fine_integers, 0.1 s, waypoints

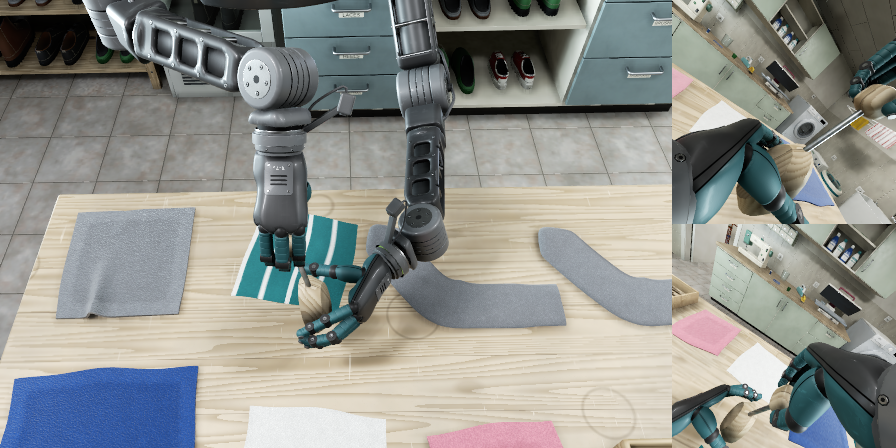R 714 47 281, 0 -1 -100, 100 -8 0, 31, tips 15 22 125, 21 68 125, 4 68 125, -13 66 121. L 713 50 127, -1 -98 -19, -100 1 0, 96, tips 15 12 123, 21 -106 124, 4 -106 125, -13 -107 122. Base. Camera 1162 93 932, -59 1 -80, 4 100 -2
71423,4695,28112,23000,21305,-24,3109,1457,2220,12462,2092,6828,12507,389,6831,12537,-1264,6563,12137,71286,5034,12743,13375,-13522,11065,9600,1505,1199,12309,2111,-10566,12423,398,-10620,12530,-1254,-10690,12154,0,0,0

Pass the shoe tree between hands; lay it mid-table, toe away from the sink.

71422,4727,28120,22970,21463,-76,1672,1601,3909,12111,2109,5929,12316,411,6355,12330,-1245,6462,12109,71326,4721,12641,13384,-13530,11053,9600,1502,1196,12309,2112,-10564,12424,398,-10618,12530,-1257,-10691,12154,2,33,-2
